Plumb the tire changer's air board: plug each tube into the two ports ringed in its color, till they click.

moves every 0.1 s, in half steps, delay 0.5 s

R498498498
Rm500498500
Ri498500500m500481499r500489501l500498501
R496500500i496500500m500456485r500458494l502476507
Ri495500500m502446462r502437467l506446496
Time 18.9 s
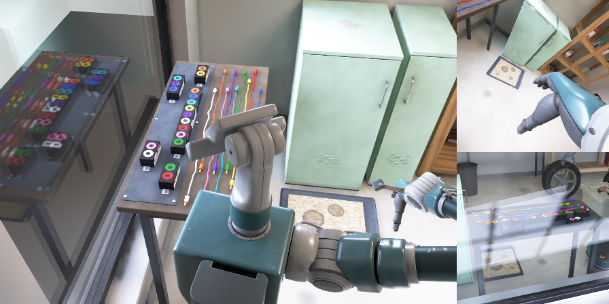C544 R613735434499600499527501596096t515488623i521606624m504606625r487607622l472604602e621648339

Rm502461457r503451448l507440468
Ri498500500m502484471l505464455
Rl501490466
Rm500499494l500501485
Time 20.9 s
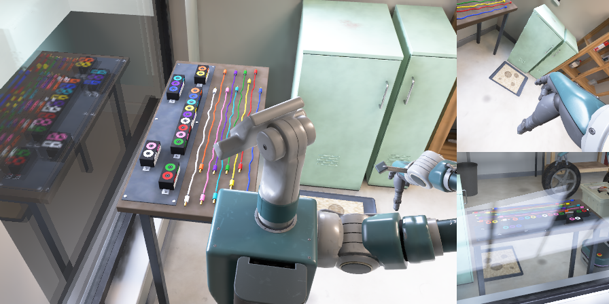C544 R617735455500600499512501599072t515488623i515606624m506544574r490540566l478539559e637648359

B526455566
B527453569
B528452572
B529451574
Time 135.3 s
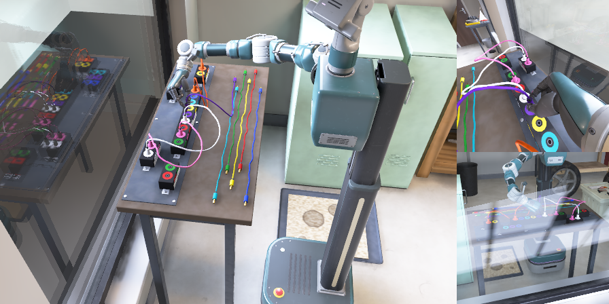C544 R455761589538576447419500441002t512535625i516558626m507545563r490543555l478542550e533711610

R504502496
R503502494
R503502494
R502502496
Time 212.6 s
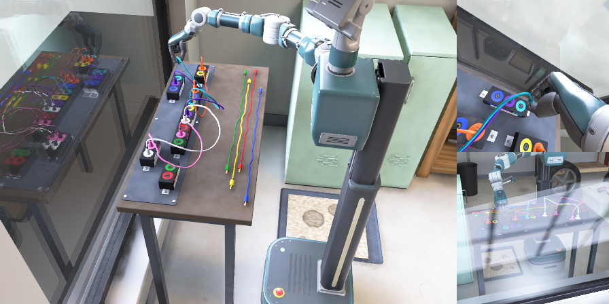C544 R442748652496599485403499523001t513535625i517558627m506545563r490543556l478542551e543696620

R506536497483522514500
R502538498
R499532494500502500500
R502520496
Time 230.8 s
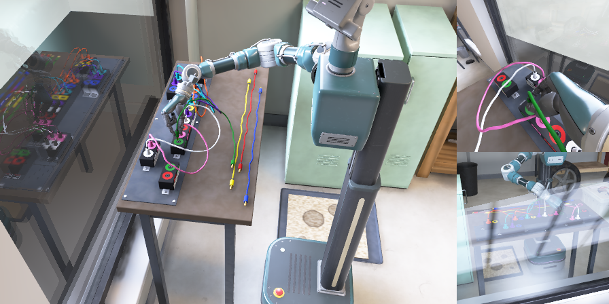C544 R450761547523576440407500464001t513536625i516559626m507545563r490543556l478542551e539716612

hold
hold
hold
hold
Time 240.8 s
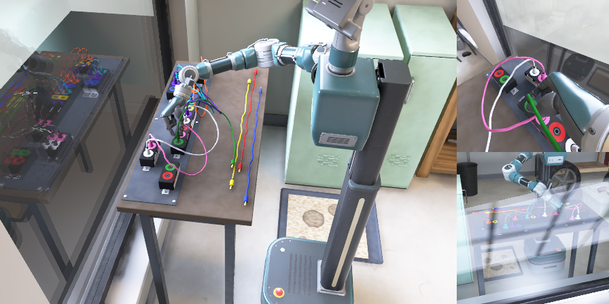C544 R450764547528578445407509465002t512535625i516557626m507545563r490543556l478542551e536715610

R502504498t504520493i503482493
R502506498t504523492i504479492
R502506498t504526490i504477490
R502506496t503527489i497475488
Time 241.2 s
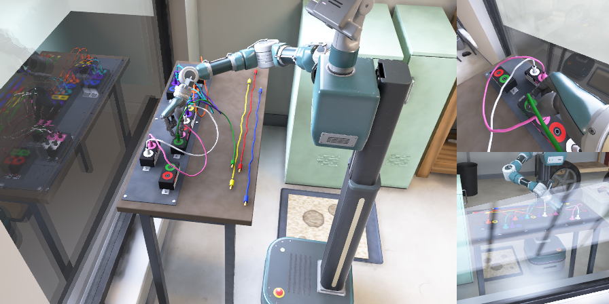C544 R450765547528578445407509465002t513534625i516557626m507545563r490543556l478542551e536716610

R500508496t505529488i495475488
R500500500t508531487i503472486
R502500500
hold
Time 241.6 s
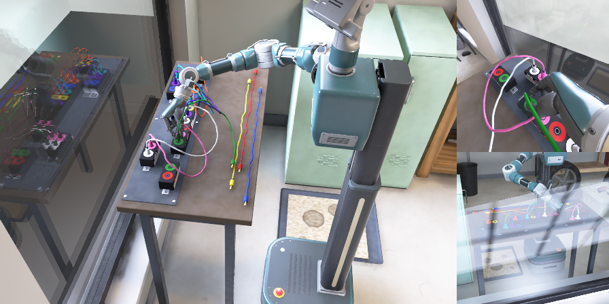C544 R451765547528579445407509465000t514535625i527555626m507545563r490543556l478542551e536716610

hold
hold
hold
Rt509533485i505470484
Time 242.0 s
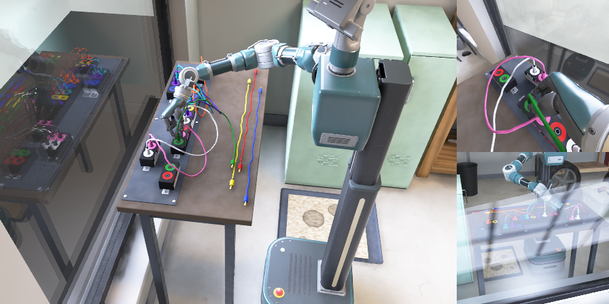C544 R450765547528578445407509465000t509535625i517556626m507545563r490543556l478542551e536716610

R502502498t509535484i505468483
Ri506468482
hold
R502504498
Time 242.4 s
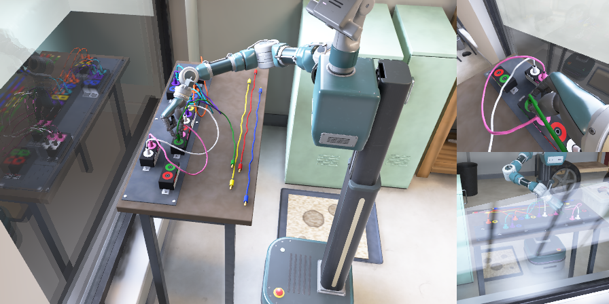C544 R450765547528578445407509465000t509535625i517556626m507545563r490543556l478542551e536716610

R502506498
R502508498
R502510498
R500512498
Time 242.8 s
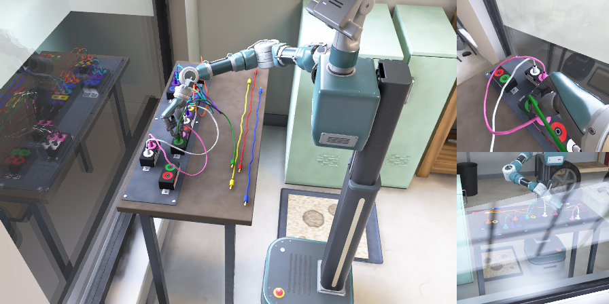C544 R451765547528578445407509465000t508535625i517555626m507545563r490543556l478542551e536716610

R500514498
R502516498
R502520498
R502518500
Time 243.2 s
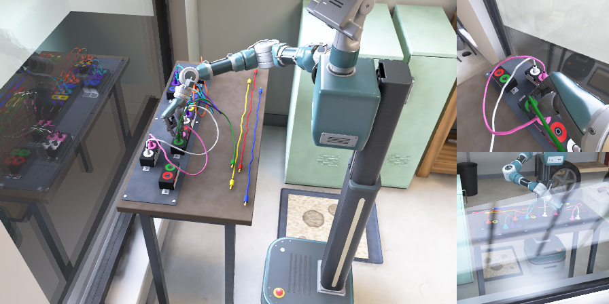C544 R451765547528578445407509465000t507535625i517555625m507545563r490543556l478542551e536716610

R502522500
hold
R502500498t510537483
hold
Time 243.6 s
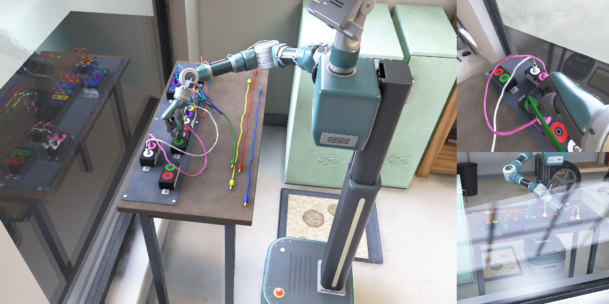C544 R450766546528578445407509465000t508534625i517554625m507545563r490543556l478542551e536717609

hold
hold
hold
hold
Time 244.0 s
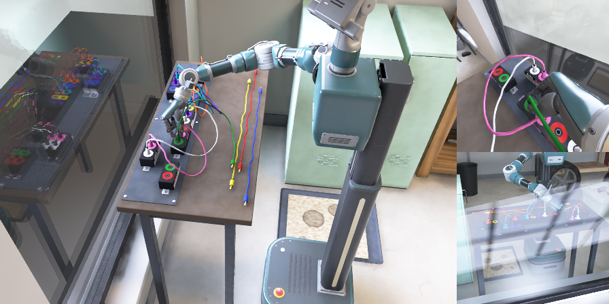C544 R450766547528578445407508465001t509534625i517554625m507545563r490543556l478542551e535717609

R504504500t511541480i507465480
R504508500t512544477i508463477
R504512500t512545476i508462475
R504516500i508461475
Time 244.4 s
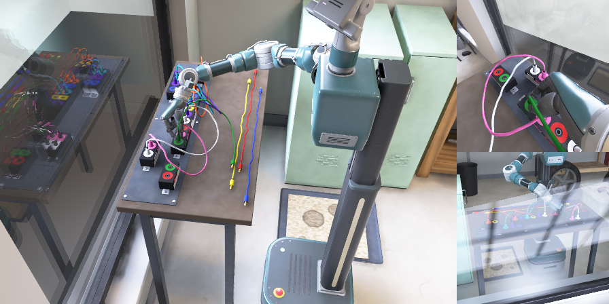C544 R450766546529578445407509465001t508534625i517554625m507545563r490543556l478542551e536717609

R504522500
R504528500
R506534499
R506538499
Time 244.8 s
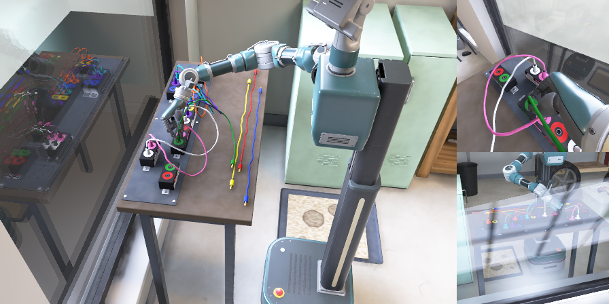C544 R451766546528578445407509465000t508535625i517555626m507545563r490543556l478542551e536717609

R506538499
hold
hold
hold
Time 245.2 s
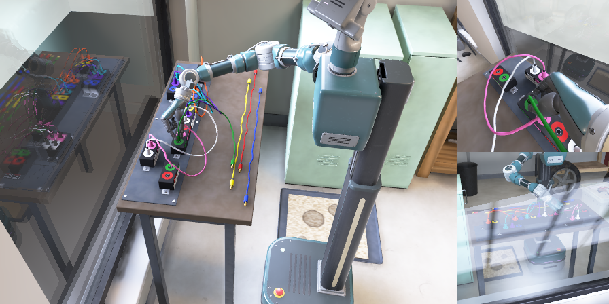C544 R450767547528578444407508465000t508535625i517554626m507545563r490543556l478542551e536717609

R508536499
R510540499
R510542499
hold
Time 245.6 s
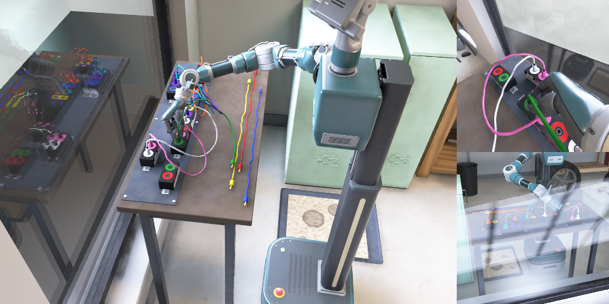C544 R450767547527578444407508465000t509535625i517555626m507545563r490543556l478542551e536718609

hold
R506522499t510540480i506464478m500500501r500500501l500500501
R504506500t508524491i503480490m500499505r500500503l500500503
R502502500t506502498i499500498m499498508r500499506l501498506
